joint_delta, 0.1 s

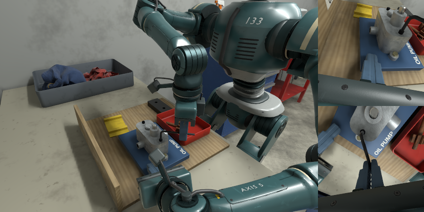R joints 102 -7 -106 77 -73 77 122, 407 113 112, -3 -1 -100, -66 -75 2, 4. L joints 52 34 -58 63 -56 78 -93, 510 113 42, -18 -88 -44, -98 21 -2, 0. Torso joints 355. Base. Camera 676 396 432, -47 -72 -51, -84 55 1

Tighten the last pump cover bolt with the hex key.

R497481494459510500576497 L496495488490482496499501 T499 B500500500
